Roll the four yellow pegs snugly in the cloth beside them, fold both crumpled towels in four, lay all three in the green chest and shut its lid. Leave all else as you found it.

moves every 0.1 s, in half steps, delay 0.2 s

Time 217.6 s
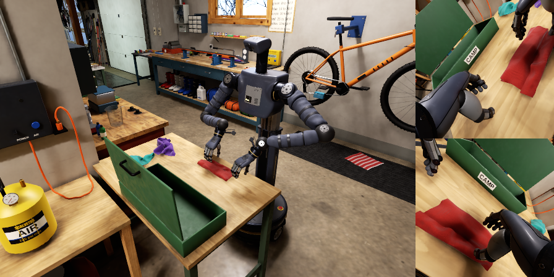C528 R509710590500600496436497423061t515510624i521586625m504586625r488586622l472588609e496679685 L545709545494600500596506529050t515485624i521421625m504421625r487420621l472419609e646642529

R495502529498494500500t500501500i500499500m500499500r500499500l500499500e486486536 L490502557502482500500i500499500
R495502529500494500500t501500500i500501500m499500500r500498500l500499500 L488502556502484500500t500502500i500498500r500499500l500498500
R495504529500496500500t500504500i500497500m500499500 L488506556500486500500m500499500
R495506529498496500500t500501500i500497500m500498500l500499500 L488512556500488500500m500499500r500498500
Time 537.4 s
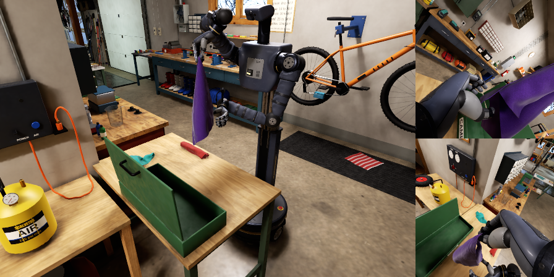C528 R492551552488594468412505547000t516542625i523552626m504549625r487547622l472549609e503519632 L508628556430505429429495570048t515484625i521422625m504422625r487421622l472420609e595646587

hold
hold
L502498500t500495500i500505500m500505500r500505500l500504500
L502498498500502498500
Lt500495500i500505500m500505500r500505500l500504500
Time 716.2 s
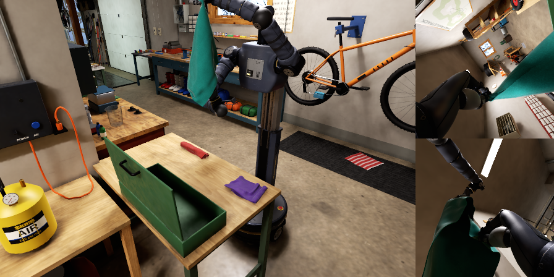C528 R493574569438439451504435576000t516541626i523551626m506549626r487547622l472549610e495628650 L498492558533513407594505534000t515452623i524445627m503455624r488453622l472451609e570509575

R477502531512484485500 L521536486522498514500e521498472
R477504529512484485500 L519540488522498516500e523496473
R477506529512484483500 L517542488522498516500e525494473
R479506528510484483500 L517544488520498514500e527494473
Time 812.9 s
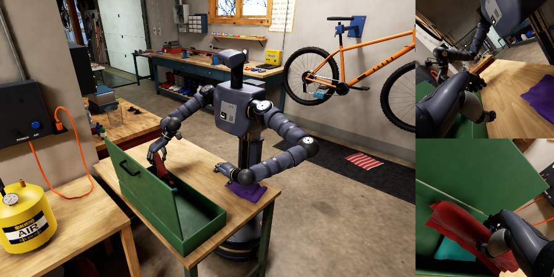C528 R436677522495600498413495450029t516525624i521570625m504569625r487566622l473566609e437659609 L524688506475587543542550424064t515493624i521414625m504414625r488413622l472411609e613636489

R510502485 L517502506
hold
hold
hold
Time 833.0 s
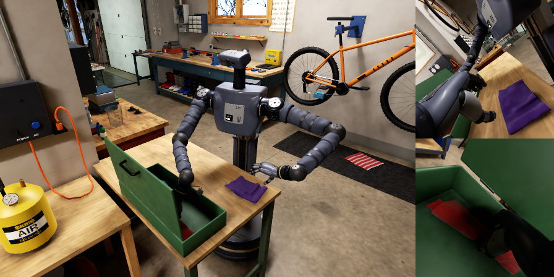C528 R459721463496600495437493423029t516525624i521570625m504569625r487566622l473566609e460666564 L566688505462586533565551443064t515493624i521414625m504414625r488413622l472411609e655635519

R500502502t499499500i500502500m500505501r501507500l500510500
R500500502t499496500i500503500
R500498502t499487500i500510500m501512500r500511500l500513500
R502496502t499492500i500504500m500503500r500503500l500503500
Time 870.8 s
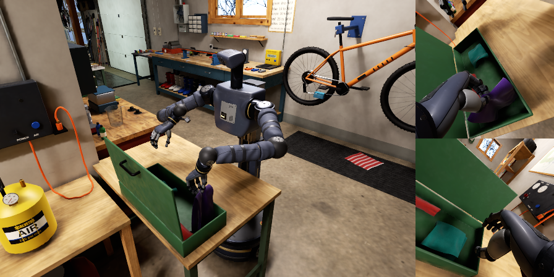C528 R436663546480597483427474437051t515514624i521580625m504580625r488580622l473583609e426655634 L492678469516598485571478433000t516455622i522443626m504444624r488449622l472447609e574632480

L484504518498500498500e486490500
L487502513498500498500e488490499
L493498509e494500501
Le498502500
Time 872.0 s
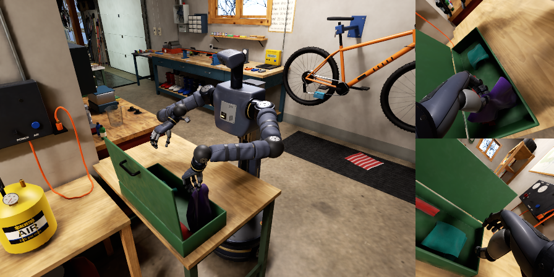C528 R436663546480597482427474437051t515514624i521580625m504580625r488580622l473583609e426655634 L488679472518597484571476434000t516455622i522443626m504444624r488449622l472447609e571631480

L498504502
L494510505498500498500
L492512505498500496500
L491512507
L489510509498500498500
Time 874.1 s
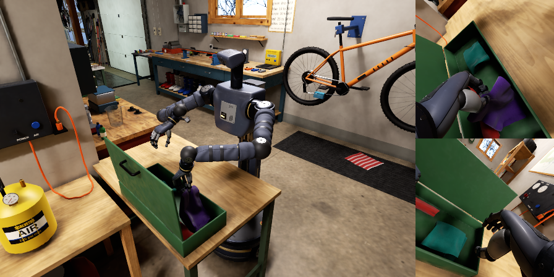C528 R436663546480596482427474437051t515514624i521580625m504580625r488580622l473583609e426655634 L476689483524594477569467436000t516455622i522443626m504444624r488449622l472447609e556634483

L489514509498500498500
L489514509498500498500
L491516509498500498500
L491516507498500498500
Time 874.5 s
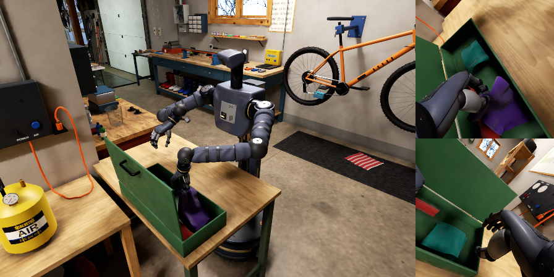C528 R436663546480596482427474437051t515514624i521580625m504580625r488580622l473583609e426655634 L473693485526593476568465436000t516455622i522443626m504444624r488449622l472447609e553635484

L491516507498500498500
L491516509496500496500
L491518507
L491518507498500498500
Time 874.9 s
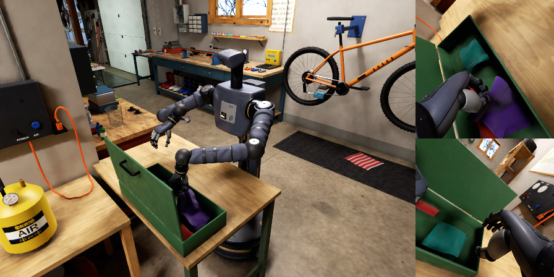C528 R436663546480597482427474437051t515514624i521580625m504580625r488580622l473583609e426655634 L472696486527593474568462437000t516455622i522443626m504444624r488449622l472447609e550636485

L493518507498500498500
L494516505498500498500
L496512502
L498506502
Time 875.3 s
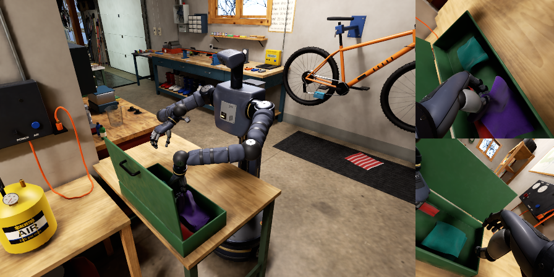C528 R436663546480597482427474437051t515514624i521580625m504580625r488580622l473583609e426655634 L470700488529592472567460438000t516455622i522443626m504444624r488449622l472447609e548638487

L500502502
hold
L500500500500500498500
hold
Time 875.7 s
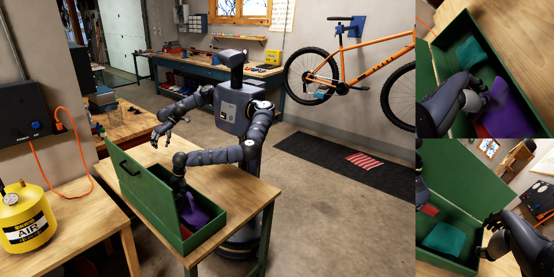C528 R436663546480596482427474437051t515514624i521580625m504580625r488580622l473583609e426655634 L470701488530591472567459438000t516455622i522443626m504444624r488449622l472447609e547638487

hold
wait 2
L500500502
L498504502
L494510505498500498500
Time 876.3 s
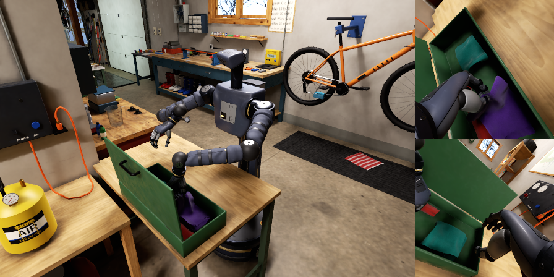C528 R436663546480596482427474437051t515514624i521580625m504580625r488580622l473583609e426655634 L469701488530591472567459438000t516455622i522443626m504444624r488449622l472447609e547638487

L493514507
L491516509498500498500
L491518509496500498500
L491518509496500498500
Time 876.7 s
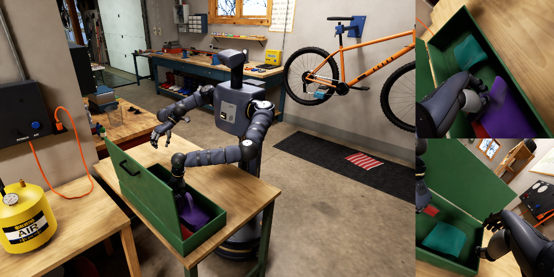C528 R436663546480597482427474437051t515514624i521580625m504580625r488580622l473583609e426655634 L468705490531590471566457438000t516455622i522443626m504444624r488449622l472447609e544639488

L491518509498500496500
L491520509498502496500
L491520509
L491518509496500498500
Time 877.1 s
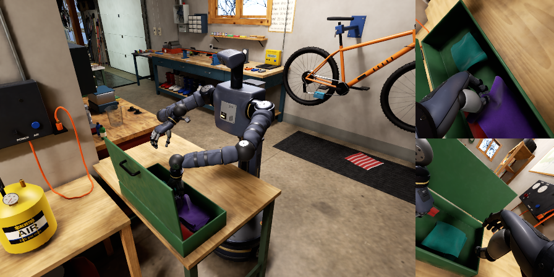C528 R436663546480597482427474437051t515514624i521580625m504580625r488580622l473583609e426655634 L466709491533589468564454439000t516455622i522443626m504444624r488449622l472447609e541641490

L491518509
L491518507498500498500
L491518507498500496500
L491518509498500496500
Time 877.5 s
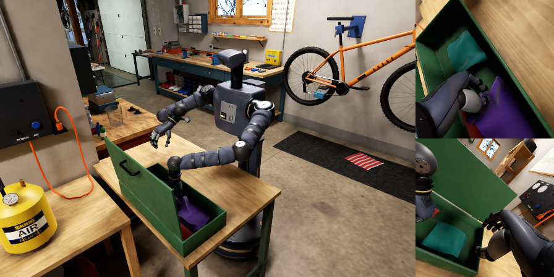C528 R436663546480596482427474437051t515514624i521580625m504580625r488580622l473583609e426655634 L464712493534588467564452440000t516455622i522443626m504444624r488449622l472447609e538643492

L491520509498500496500
L491518509498500498500
L493516507498500498500
L494510505
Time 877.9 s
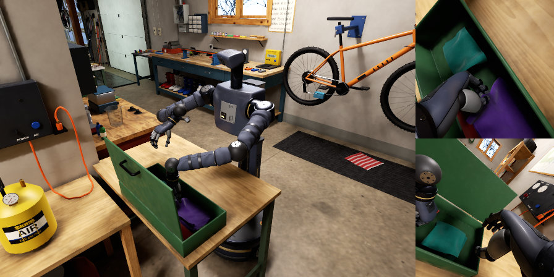C528 R436663546480597482427474437051t515514624i521580625m504580625r488580622l473583609e426655634 L462716495537586465563450441000t516455622i522443626m504444624r488449622l472447609e534644495

L498506502498500500500
hold
L500502500
hold
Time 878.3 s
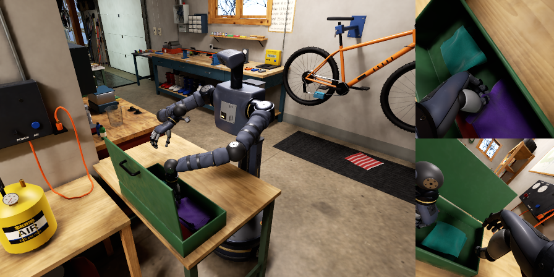C528 R436663546480596482427474437051t515514624i521580625m504580625r488580622l473583609e426655634 L461718495537586464563449441000t516455622i522443626m504444624r488449622l472447609e533645496

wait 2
L502498500
L502496500500500498500t502487494i498512495m500503498r500498500l500498500
L504496498t500503500i499501498m500496500r500492500l500494500
L504496496t500510502i499498499m500496501l500494500
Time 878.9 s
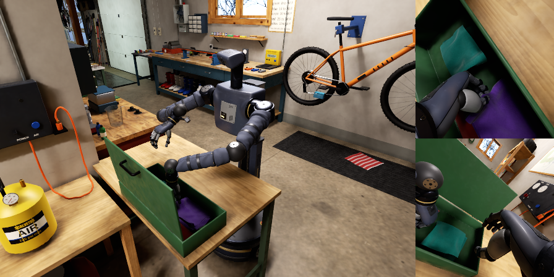C528 R436663546480597482427474437051t515514624i521580625m504580625r488580622l473583609e426655634 L462718495537586464562448441000t515455622i522443626m504444624r488449622l472446609e533645496

L504496496t500521503i499488500m500487502r500484500l501490500
L504494498t500514502i499493501m500495501r500494500l500493500
L502494500t500514500i500489500m500490500r500489500l500492500
L498492500t500503500i500498500m500499500r500497500l500494500
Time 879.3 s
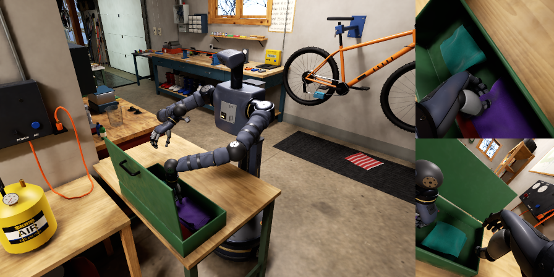C528 R436663546480597482427474437051t515514624i521580625m504580625r488580622l473583609e426655634 L462717494538585464562448441023t515472624i521434625m504434626r488435622l473435609e533645496

L496490504t500509500i500491500m500491500r500490500l500489500
L495486507t500503500i500497500m500497500r500496500l500493500
L495482509t500509500i500490500m500490500r500490500l500489500
L493476509t500502500i500498500m500497500r500498500l500497500
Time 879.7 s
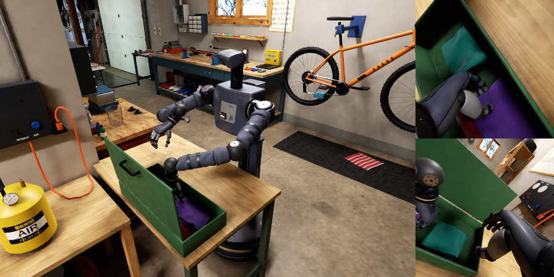C528 R436663546481597482427474437051t515514624i521580625m504580625r488580622l473583609e426655634 L461714495538585464562448441037t515479624i521427625m504427625r488426622l473425610e533644496

L493470509t500506500i500494500m500494500r500494500l500494499
L493464507t500504500
L494458505m500497500l500496500
L496452504
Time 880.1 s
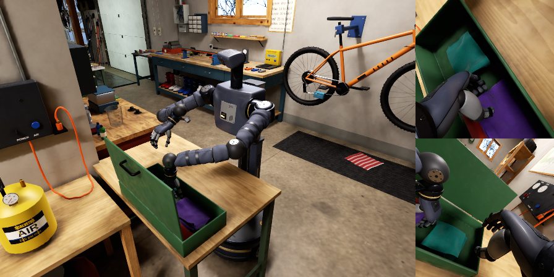C528 R436663546480597482427474437051t515514624i521580625m504580625r488580622l473583609e426655634 L460709497538585464562448441049t515485624i521421625m504421626r488421622l472419609e532641495

L500446502504500504500i500499500
L504444502509500509500
L510444501511500511500
L512446501511500513500
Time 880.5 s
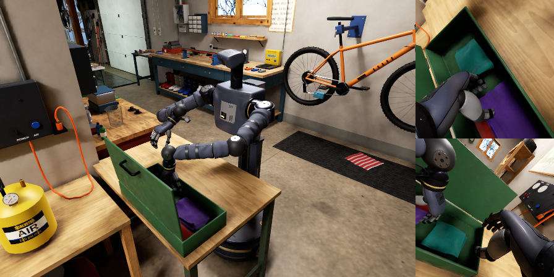C528 R436663546481597482427474437051t515514624i521580625m504580625r488580622l473583609e426655634 L460697498535588467564452440052t515486624i521420625m504420626r488420622l472417609e534636493

L512454501511500513500
L512464501511500509500
L508480499507500505500
hold
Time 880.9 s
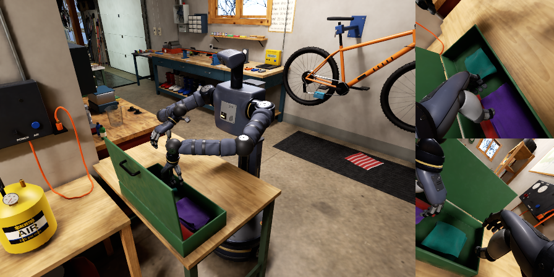C528 R436663546481596482427474437051t515514624i521580625m504580625r488580622l473583609e426655634 L462688498527593474567463436052t515487624i521420625m504420626r488420622l472417609e542633489

hold
hold
hold
hold
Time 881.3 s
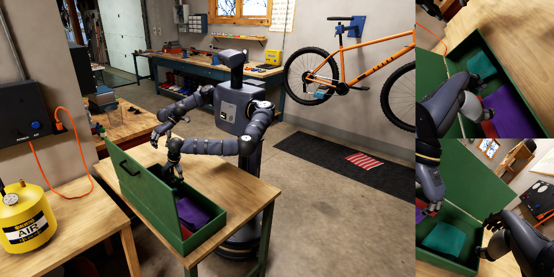C528 R436663546480597482427474437051t515514624i521580625m504580625r488580622l473583609e426655634 L462687498526593475568464436052t515487624i521420625m504420626r488420622l472417609e543633488

L496500504t500499500i500501500r500501500l500501500
L489500509502500502500t500496500i500504500m500503500r500503500l500503500
L481500514507500505500t500493500i500503500m500502500l500504500
L474502519509502509500t500497500i500503500m500503500r500503500l500502500
L470506523509502511500i500501500r500504500l500505500
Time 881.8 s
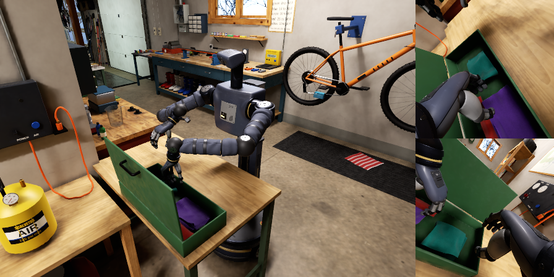C528 R436663546480596482427474437051t515514624i521580625m504580625r488580622l473583609e426655634 L460687500524594477568467435046t515483624i521423625m504422626r488422622l473420609e541634489

L471510525509502511500t501492499i500505499m500504499r500506500l500507500
L470512523511502511500t500498500i500503500m500504500r500503500l500502500
L472512521511502511500t500496500i500504500m500505500r500506500l500504500
L476514521511502511500t499498500i500503500m500505500r500505500l500504500
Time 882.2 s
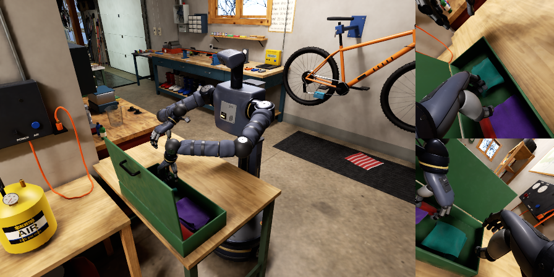C528 R436663546480596482427474437051t515514624i521580625m504580625r488580622l473583609e426655634 L452689506515598485570479431037t515478624i521427625m504426625r488427622l472425609e538637491

L480516522509500511500t500497500i500504500m500505500r500506500
L482520520509500509500t500497500i500504500m500505500l500504500
L484524518509500509500t500497500i500504500m500505500r500504500l500505500
L484530518507500509500t500497500i500504500m500505500
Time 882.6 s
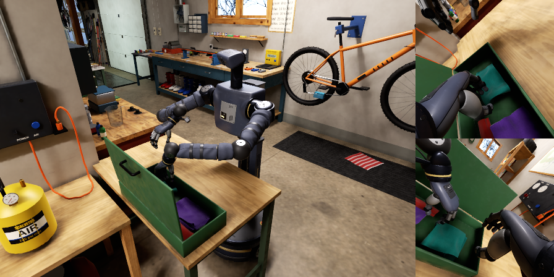C528 R436663546480596482427474437051t515514624i521580625m504580625r488580622l473583609e426655634 L448693510508599493570489430028t515475624i521431625m504433625r488434622l472430609e537642493

L486536516507500507500t500496500i500504500m500504500r500503500l500504500
L487536513507500507500t500496500i500504500m500503500
L489534511507500507500t500496500i500504500m500502500r500502500l500502500
L495526509505500506500t500499500i500501500
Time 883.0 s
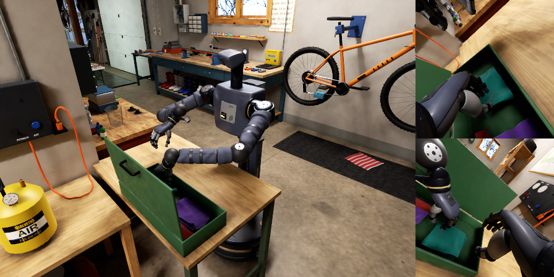C528 R436663546480597482427474437051t515514624i521580625m504580625r488580622l473583609e426655634 L445700513503600497571496430020t515471624i521436625m504437625r488437622l472435610e537647495

L496516504t501490498i500504499m500503499
Lt500498500i500501500m500501500
Lt500491498i500505499m500503499
Lt499501500i500499500m500499500
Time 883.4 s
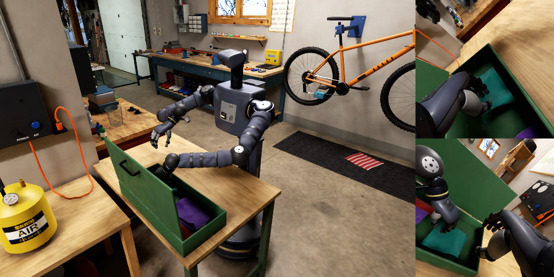C528 R436663546480597482427474437051t515514624i521580625m504580625r488580622l473583609e426655634 L444704515501600499571499429010t516465623i521439625m504440625r488438622l472436609e537650496

Lt499503501i500499501
Lm500498501
L502500500
L502504500
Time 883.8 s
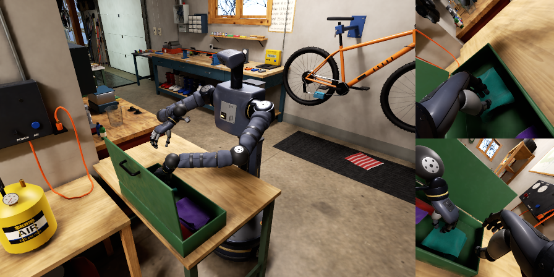C528 R436663546480597482427474437051t515514624i521580625m504580625r488580622l473583609e426655634 L444704515501600499571499429013t515467624i521438626m504439625r488438622l472436609e537650496

L500508500502500500500
L500510500
L502510500
L502510500
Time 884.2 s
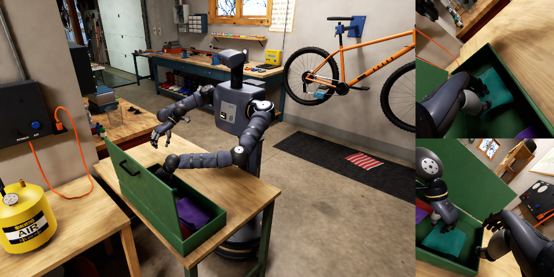C528 R436663546480597482427474437051t515514624i521580625m504580625r488580622l473583609e426655634 L444705515501600500571499429014t515467624i521439626m504438626r488438622l472436609e537651496

L502510498
L502512500
L500512500
L500512500
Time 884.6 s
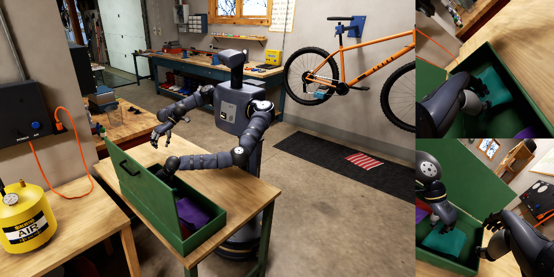C528 R436663546480596482427474437051t515514624i521580625m504580625r488580622l473583609e426655634 L444708514501600500571499430014t515467624i521439626m504438626r488438622l472436609e537652496

L502510500500500502500
L502510500
L502510498
L500512500
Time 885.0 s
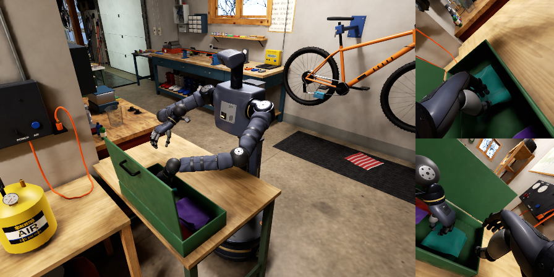C528 R436663546481597482427474437051t515514624i521580625m504580625r488580622l473583609e426655634 L444710514500600500571500429014t515467624i521439626m504438626r488438622l472436609e537653497

L500512500
L500512500
L502512500
L502512500500502500500
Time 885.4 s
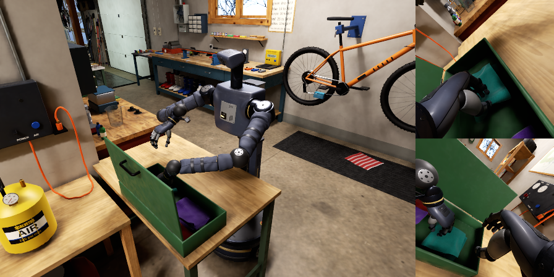C528 R436663546481597482427474437051t515514624i521580625m504580625r488580622l473583609e426655634 L444713514500600500571500430014t515467624i521439626m504438626r488438622l472436609e537654497

L502510500
L500510500
L500510498
L500512500
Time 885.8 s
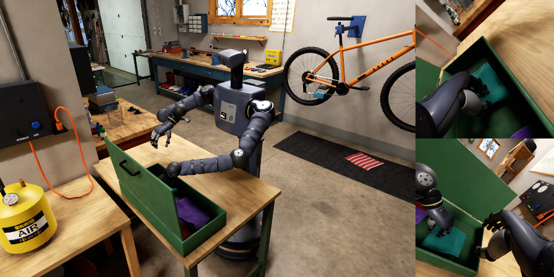C528 R436663546480597482427474437051t515514624i521580625m504580625r488580622l473583609e426655634 L444715514500600500570500429014t515467624i521439626m504438626r488438622l472436609e537656498

L502512500
L502512500
L500510498
L500512500
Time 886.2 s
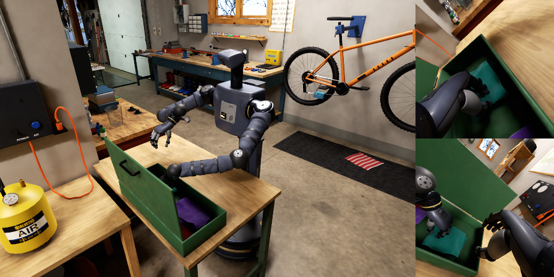C528 R436663546480596482427474437051t515514624i521580625m504580625r488580622l473583609e426655634 L445718514500600500570500429014t515468624i521439626m504438626r488438622l472436609e537657498

L500512500
L500512500
L500510500
L500510500
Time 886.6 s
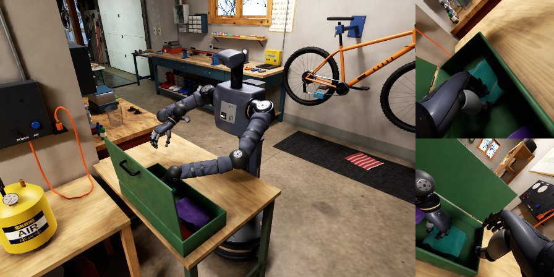C528 R436663546480596482427474437051t515514624i521580625m504580625r488580622l473583609e426655634 L445720514500600500570500429014t515468624i521439626m504438625r488438622l472436609e536658499

L500508500
L502508500
Lt501500500
hold
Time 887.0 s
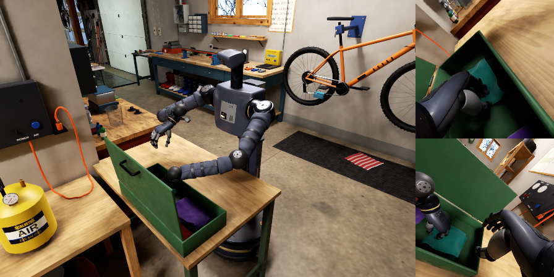C528 R436662546480596482427474437051t515514624i521580625m504580625r488580622l473583609e426655634 L445721514500600500570501429014t515468624i521439625m504439625r488438622l472436609e536658500

Li501499500
Li501498500
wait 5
Li500498501m499499500
hold
Li499498501
Lm500499500
hold
Li500498500
Lt499499500
hold
Lm501500500
L500506500i501498501
hold
L500502500t500500499
L500498500
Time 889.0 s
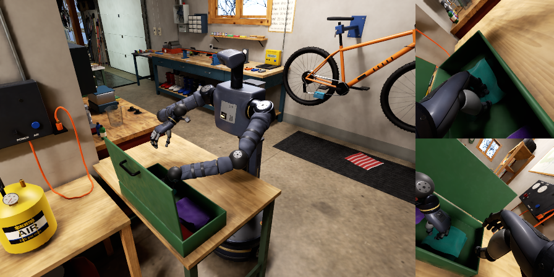C528 R436663546480596482427474437051t515514624i521580625m504580625r488580622l473583609e426655634 L444721514500600500570501429015t515468625i521439625m504438625r488438622l472436609e536658500

L500490500
L500478500
L500468500t501499500i500502500r500505500l500505500
L502464498t500501501i500501500r500500499l500501500
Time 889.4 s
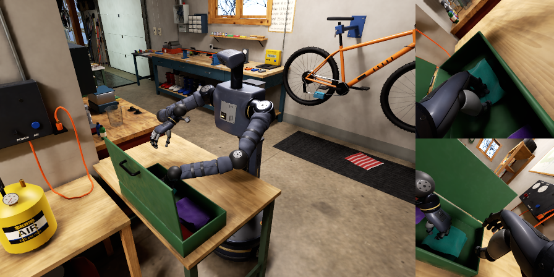C528 R436663546481597483427474437051t515514624i521580625m504580625r488580622l473583609e426655634 L444719514500600500570500429015t515468624i522437626m505438625r488438622l472436609e537657499

L502466498r500498500l500499500
L502466498l500496500
L502466500502500502500r500498500
L504466498t500501500i499499500m499499501r500499500
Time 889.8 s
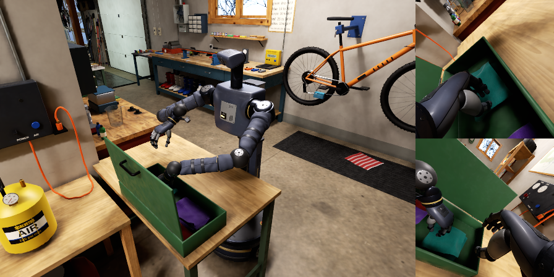C528 R436663546481597482427474437051t515514624i521580625m504580625r488580622l473583609e426655634 L445710513500600500570500429016t515469625i522438626m505438625r488437622l472435610e538654497

L508466495
L508466495502500502500m500499500r500499500l500499500
L510468495
L511468493502500502500t500501500i500499500m500499500r500499500
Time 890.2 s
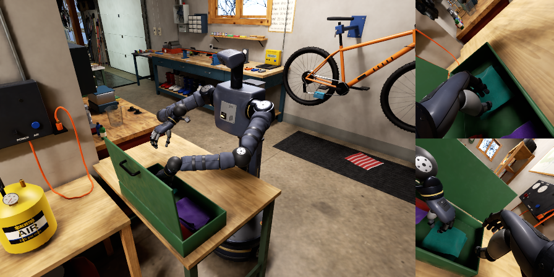C528 R436663546481596482427474437051t515514624i521580625m504580625r488580622l473583609e426655634 L446703513498600502570502429018t515470625i521437626m504437625r488436622l472434610e540651494

L511466493m500499500
L513466491502500502500m500499500r500499500l500499500
L513470493m500499500
L513474493
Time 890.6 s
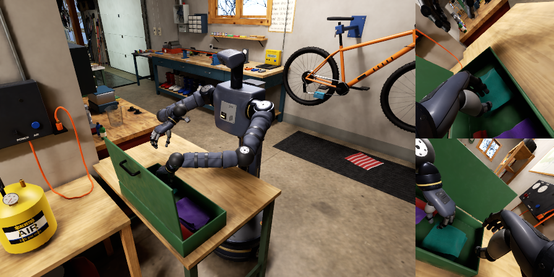C528 R436663546481597482427474437051t515514624i521580625m504580625r488580622l473583609e426655634 L449696511497600503570504429019t514470625i521436626m504436625r488435622l472433610e543648491

L509480493
L506486495502500502500
L504494500
L502498500500500500500
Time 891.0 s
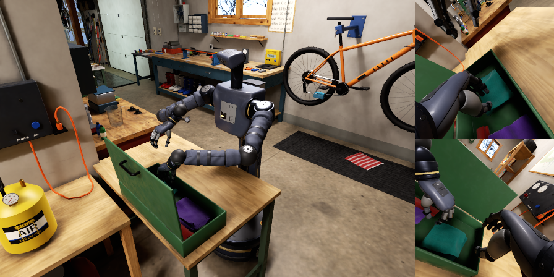C528 R436663546481597482427474437051t515514624i521580625m504580625r488580622l473583609e426655634 L450692510496600504570505429020t514470625i521436626m504436625r488435622l472433610e545647490

hold
L500500500
hold
hold
R498494496 L504498502
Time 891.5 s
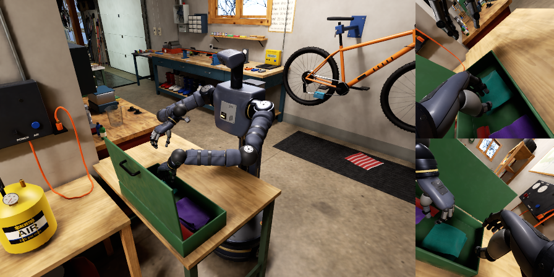C528 R436663546480597482427474437051t515514624i521580625m504580625r488580622l473583609e426655634 L451692510496600504570505429020t514470625i521436626m504436625r488435622l472433610e546647490

R495484492 L511494505
R489470487 L519488510
R484460480 L528482513
R481454474498498502500 L536480514
R479450472 L538482516
